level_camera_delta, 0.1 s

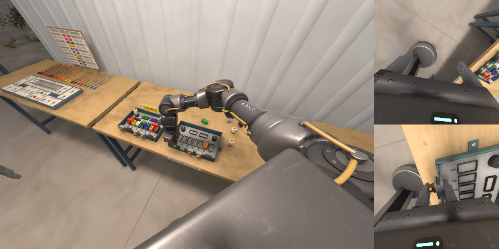R -84 676 444, 0 100 0, 36 0 93, 31. L -506 386 79, 0 100 0, 7 0 100, 110. Base. Head -28 49. Camera 758, 0 75 66, 100 0 0

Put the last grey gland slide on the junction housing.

R497502502500500500469 L501499500 B500500500
